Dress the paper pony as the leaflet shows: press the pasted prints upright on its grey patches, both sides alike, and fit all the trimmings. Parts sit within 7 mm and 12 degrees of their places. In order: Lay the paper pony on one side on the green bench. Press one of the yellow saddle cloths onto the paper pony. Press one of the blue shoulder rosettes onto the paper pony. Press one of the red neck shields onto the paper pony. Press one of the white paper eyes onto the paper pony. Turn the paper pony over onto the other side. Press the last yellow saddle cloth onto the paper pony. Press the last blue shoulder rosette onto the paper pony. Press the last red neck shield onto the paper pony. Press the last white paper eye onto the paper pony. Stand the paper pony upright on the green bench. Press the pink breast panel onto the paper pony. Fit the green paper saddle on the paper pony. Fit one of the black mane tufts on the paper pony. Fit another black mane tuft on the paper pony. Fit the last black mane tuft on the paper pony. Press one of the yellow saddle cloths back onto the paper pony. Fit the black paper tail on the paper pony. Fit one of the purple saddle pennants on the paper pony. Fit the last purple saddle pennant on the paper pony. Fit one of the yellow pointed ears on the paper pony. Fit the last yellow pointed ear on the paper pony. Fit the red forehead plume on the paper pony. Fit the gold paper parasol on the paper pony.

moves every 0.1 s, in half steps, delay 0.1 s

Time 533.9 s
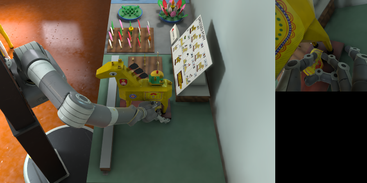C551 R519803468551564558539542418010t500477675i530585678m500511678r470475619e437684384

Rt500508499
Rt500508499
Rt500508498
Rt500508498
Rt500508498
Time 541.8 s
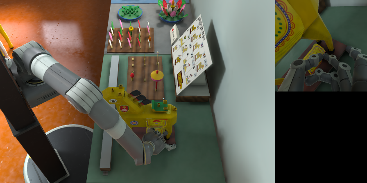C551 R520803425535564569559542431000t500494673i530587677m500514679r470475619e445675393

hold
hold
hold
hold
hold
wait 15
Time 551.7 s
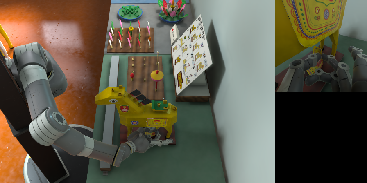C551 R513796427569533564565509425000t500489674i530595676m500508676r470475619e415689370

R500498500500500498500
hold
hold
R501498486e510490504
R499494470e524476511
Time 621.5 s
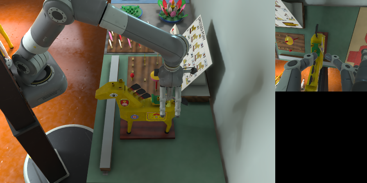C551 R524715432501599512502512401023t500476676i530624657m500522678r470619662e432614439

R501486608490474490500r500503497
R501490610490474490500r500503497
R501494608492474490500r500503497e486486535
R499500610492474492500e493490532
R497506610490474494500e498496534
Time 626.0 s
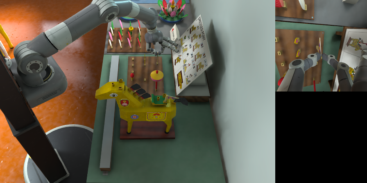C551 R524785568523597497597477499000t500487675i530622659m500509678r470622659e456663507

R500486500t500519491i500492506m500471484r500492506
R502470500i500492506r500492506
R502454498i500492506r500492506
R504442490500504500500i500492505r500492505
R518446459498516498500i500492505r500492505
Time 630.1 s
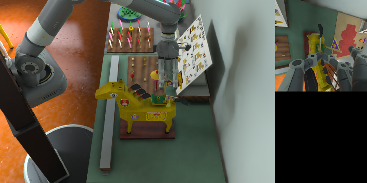C551 R524720455499591458500458409000t500488675i530595676m500509677r470595676e436616470

R500510496
hold
hold
hold
hold
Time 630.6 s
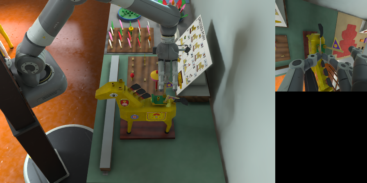C551 R524722454499591458500458409000t500488675i530595676m500509677r470595676e437616470

hold
hold
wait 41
Rt500512495m500480491
Rt500503499m500495498
Rt500499500m500501500
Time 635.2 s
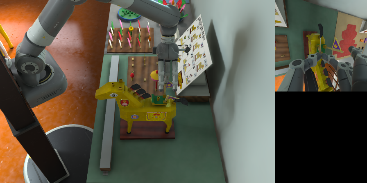C551 R524722454499591458500458409000t500488675i530595676m500509677r470595676e437616470

R500500500t500498500m500502500
Rt500497500m500503500
Rt500495500i500504498m500505500r500504498
Rt500489500i500515492m500510500r500515492
Rt500491500i500520488r500520489
Ri500519488r500519488
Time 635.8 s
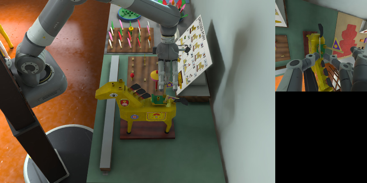C551 R524722454499591458500458409015t500480675i530604671m500518678r470603672e437616470

Ri500515489r500515489
R500492504r500510492
R499470514i500506495r500507494
R501460530500494498500
R499480562502484498500i500502498
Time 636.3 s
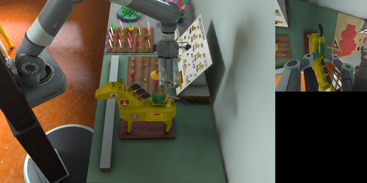C551 R524718457500591458500458409023t500476675i530623658m500522678r470623658e436615471

R498508590504476500500r500501499
R497522602504472500500
R495526604504470500500
R491526602504470500500i500501500
R491526604504470502500e503508522
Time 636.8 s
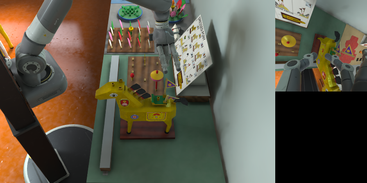C551 R524721482510592462522461411023t500476675i530624657m500522678r470624657e433615477

R489526602504470504500e505510520
R487528600504468504500e507512524
R483532599504468506500
R484534597504468506500
R482540595504466508500
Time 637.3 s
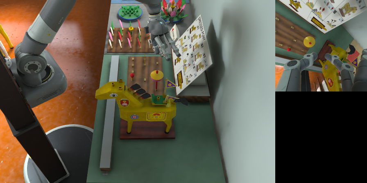C551 R520729510516594469549465420023t500476675i530625657m500522678r470624657e435618484

R480544593502464508500
R480550589502464508500
R478556585502466510500
R478560579502466510500
R477566575504464508500e523538523
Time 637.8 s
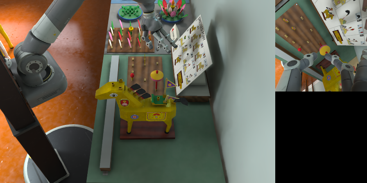C551 R514743535516595475576471441023t500476675i530625657m500522678r470624657e439626494

R477572569504464508500e525542523
R477578563502466508500e525548527
R479584559502466508500
R480588553502466506500
R480590547502466506500
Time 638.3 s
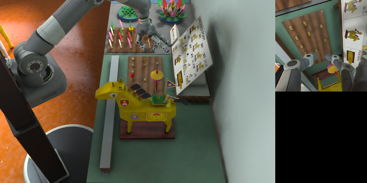C551 R508764553516597481593479470023t500476675i530625657m500522678r470624657e446639502

R480592543502466506500
R484596537502468506500
R487594531502474504500
R489584520502482502500
R494570510502490500500e514548511
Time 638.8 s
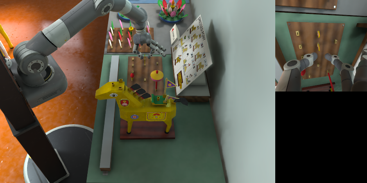C551 R503790564515598485599485498023t500476675i530625657m500522678r470624657e450657511

R500554502e514538501
R500538500e506524502
R500516500
R500502500
hold
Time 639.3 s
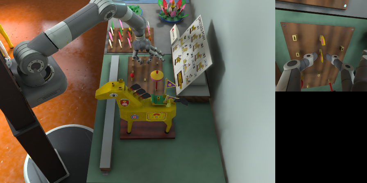C551 R503801564515598486599485500023t500476675i530625657m500522678r470624657e453666513

hold
Rt500504500m500495500
hold
Rm500495500
Rt500504500m500495500
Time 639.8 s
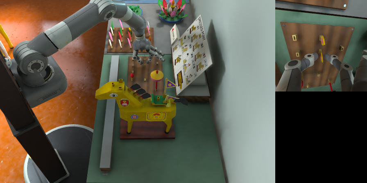C551 R503801564515598486599484500016t500479675i530625657m500518678r470624657e453666513

Rt500504500m500495500
Rm500495500
Rt500504500m500495500
Rt500504500m500495500
Rm500495500
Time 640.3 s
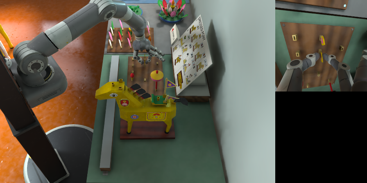C551 R503801564515598486599484500005t500484675i530625657m500511678r470624657e453666513

Rt500504501m500496500
R500496500t500504501m500500499
R498484500t500501500m500497499
R498468498t500507496i500498502m500484493r500497503
R500450496t500514492i500494505m500473486r500494505
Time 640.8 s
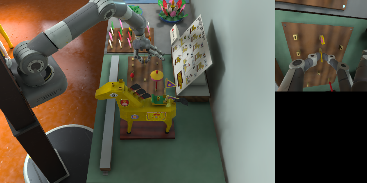C551 R503798564515598486599484500000t500487676i530625657m500510679r470624657e452664513

R499440486502504500500t500519490i500492507m500468482r500493506
R496430460504516498500i500492506m500470483r500492506
R491426434506526496500i500492506r500492506
R490426421508530496500i500492506r500492506
R488428417508530498500i500492505r500492505e483418433
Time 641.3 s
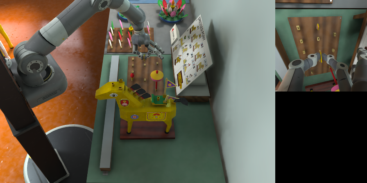C551 R501780554516598488597482486000t500488675i530614666m500507678r470614665e449647505

R488430417506530500500i500492505r500492505
R486428417506530502500i500493504r500492505
R486428419504528502500i500492504r500492505
R488428421504528502500r500492504
R488428421504528504500i500494503r500494503
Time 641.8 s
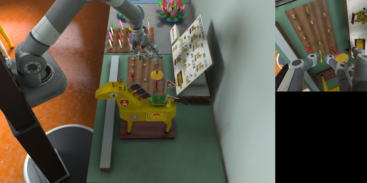C551 R498760532514599491590483459000t500488675i530602673m500507678r470602673e441625487

R486426419504528504500i500494503r500495502
R484428419504528504500
R484428421504526506500
R486428421504526508500
R486428419504526508500
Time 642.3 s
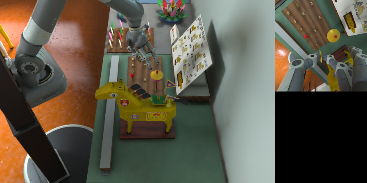C551 R493740510509599492576488436000t500488675i530595676m500507678r470596676e427610472

R484430417504526508500
R482430417504526508500
R482432417502526508500
R482432417502526510500
R480434415504526510500
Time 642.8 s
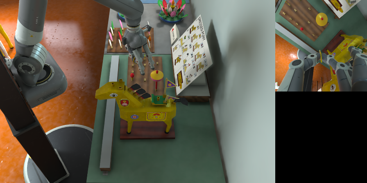C551 R488721487502600495558495419000t500488675i530595676m500507678r470596676e410600462

R480438413504526510500
R478442411504526510500
R478446409504528510500
R474450407506528510500
R472458403506530510500
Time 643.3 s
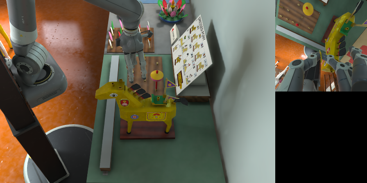C551 R482705463493600500536502407000t500488675i530595676m500507678r470596676e397596458

R471470399504532510500
R470480403504530510500
R472496413504528506500
R477510429504524504500
R486522459502514504500
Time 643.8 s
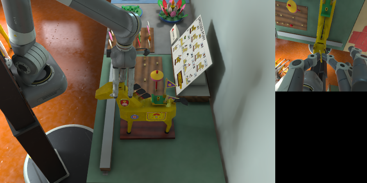C551 R474700438488599508508509401000t500488675i530595676m500507678r470596676e393596454

R495526486500506502500
R498516498
hold
R498500500498500500500
R500500500
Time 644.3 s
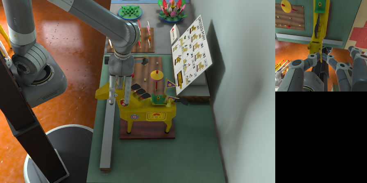C551 R472704434487599509503509400000t500488675i530595676m500507678r470596676e394596453

hold
R502500498
R504502496504500500500
R506504496
R504502496t500519490m500471484r500499501
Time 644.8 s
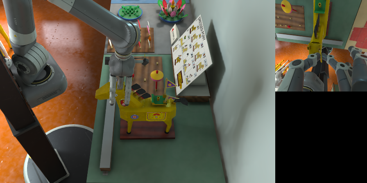C551 R473704434487599510503510401000t500488675i530595676m500507678r470596676e395596453

R502502500502500500500
R500508504
R500514504
R500516504
R500516504
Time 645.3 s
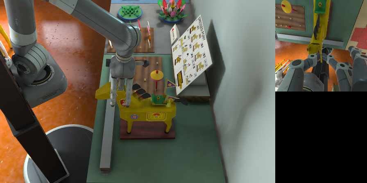C551 R473707434487598511503511401000t500488675i530595676m500507678r470595677e397596452

R500516504
R502514504
R500508502
hold
hold
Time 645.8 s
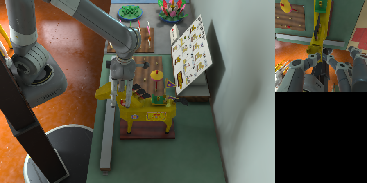C551 R473710435487598511503511401000t500488675i530595676m500507678r470595677e398597452

Rt500517492m500474486
Rt500508497m500488495
Rt500499500m500500501
Rt500498500m500501500
Rt500497500m500502500
Rt500496500m500503499
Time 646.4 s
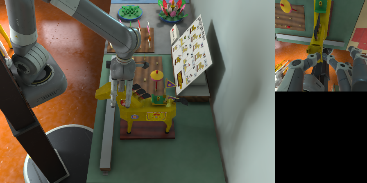C551 R473710435487599511503511401000t500486675i530595676m500509679r470595677e398597452

Rt500490500i500511494m500512499r500511494
R500500500t500489501i500517491m500512500r500517491
Rt500494500i500520488r500521487
Ri500516489r500516489
Ri500512491r500512491
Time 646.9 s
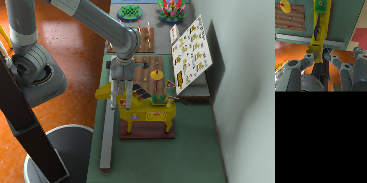C551 R473710435487599511503511401021t500476676i530611668m500521678r470610668e398597452

R500482494i500509493r500509493
R500456490t500499501i500505495
R512440503500494502500
R529436527500484504500i500502498r500501499
R545448558498474506500i500505496e522504497
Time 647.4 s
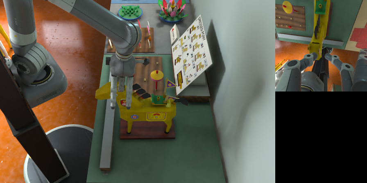C551 R474702434486598511504511401023t500476676i530621660m500522678r470623658e396596452

R554462579496466506500i500505496
R552478590496464504500r500502498
R547494600494462502500
R541508602494464500500
R537518602494466500500
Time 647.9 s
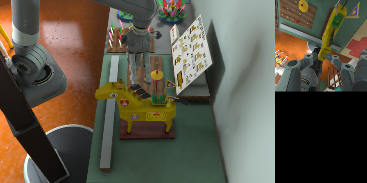C551 R487693455481598501534508406023t500475676i530624658m500522678r470623659e405598454

R531530602494466498500r500503497
R528538599492466498500
R524544597492468496500
R522548597494470496500
R518552593496472496500
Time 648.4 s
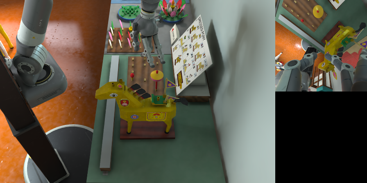C551 R495701482484598488562501422023t500475676i530623658m500522678r470623659e418603460

R516556591496474496500
R514560589496474494500e543530530
R512564587498474494500
R510566585498476494500
R508568584498476494500
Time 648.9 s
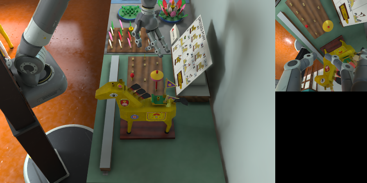C551 R500717507491598480580495440023t500475676i530623658m500522678r470622659e431612470

R508570582498476494500
R506572580500478494500
R507572576500478494500
R507574576500478494500
R505576576502480494500
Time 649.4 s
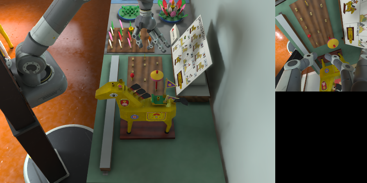C551 R502737530500597477591491459023t500475676i530623658m500522678r470622659e441623484

R505578574502480496500e530554543
R503578572502480496500e528556543
R503580572504480494500e522558545
R503580570504480494500
R503580568504482496500
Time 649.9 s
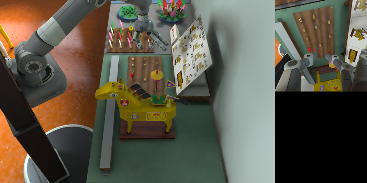C551 R503758551507597478597488478023t500475676i530623658m500522678r470622659e448639498

R503582568504482496500
R503584566506482494500
R501584564506484494500
R501582562506484496500
R502582550504488498500
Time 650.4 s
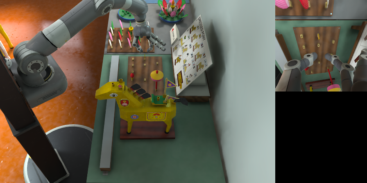C551 R503781570513598483599486494023t500475676i530623658m500522678r470622659e451658512

R503576530504492498500e505564522
R501562512e508548510
R502546502e506532502
R502528498502500498500
hold
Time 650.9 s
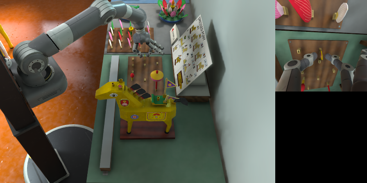C551 R503799578515598486599485500023t500475676i530623658m500522678r470622659e451675518

hold
hold
hold
R500500500t500506500m500495500r500502498
hold
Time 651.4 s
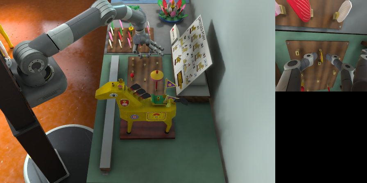C551 R503801578515598486599485500023t500475676i530623658m500522678r470622659e452675518

Rt500506500m500495500
Rt500506500m500495500
Rt500506500m500495500
Rt500506500m500495500
Rt500506500m500494500
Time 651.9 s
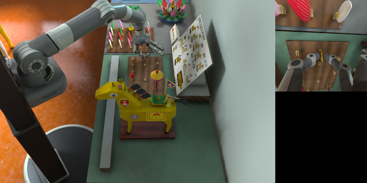C551 R503801578515598486599485500006t500484676i530623658m500514678r470621660e452675518

Rt500506500m500494500
R500496500t500503499m500497499
R500484500t500508496i500499500m500487494r500501499
R500470500t500516492i500496504m500476487r500498502
R500456498t500520489i500492506m500470482r500494505
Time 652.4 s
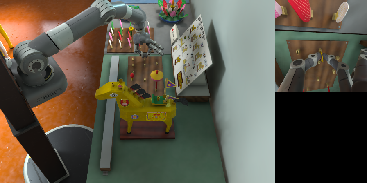C551 R503798578516598487599484500000t500489676i530621660m500510678r470621661e451674518

R498444490500504500500i500492506r500492506
R491432468498512498500t500519490i500492506m500470483r500492506
R485428443496520498500i500492505r500493505
R483428429496524498500i500492505r500493504e494418458
R481432425496526498500
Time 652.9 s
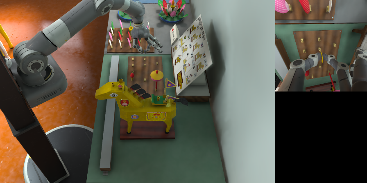C551 R501781569516597484598482490000t500490675i530609669m500509677r470610668e450658513

R481432423496528498500i500493504r500495503
R479432423494530500500i500493504r500493504
R480434421494530500500
R482436421494528498500
R482436421494528498500
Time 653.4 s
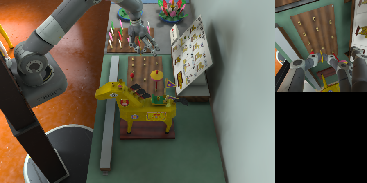C551 R495763548513596477591479465000t500490675i530600674m500509677r470601674e445636501

R480436421494530498500i500498501r500498501
R480438419494530498500e468446452
R480438419496530498500
R480438417496530498500
R480440417494530500500
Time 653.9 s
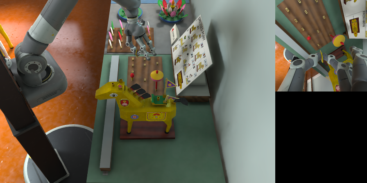C551 R490745526510595471578475442000t500490675i530598675m500509677r470599675e435619488

R480442417494530500500
R480442417494532498500
R480442415494532498500
R480444415494530498500
R480446413494530498500
